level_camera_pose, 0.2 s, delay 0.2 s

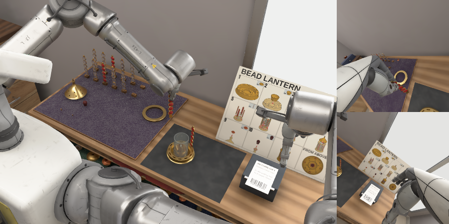R 318 618 567, 0 100 -1, 50 1 86, 104, tips 9 -10 133, 25 112 135, 6 113 135, -11 113 131. L 20 729 908, 0 100 2, 32 2 -95, 0, tips 17 -41 134, 18 -57 135, 7 -49 68, -11 -47 60. Base. Camera 939, 1 67 75, 100 -2 0
R579654392500600499550501586104t500500500i500500500m500500500r500500500 L505682477500600502532502405000t500500500i500500500m500500500r500500500 B500500500

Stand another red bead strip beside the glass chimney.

R579654392500600500550501586104 L510693464499600502545502411000t502474489i505524488m500501500
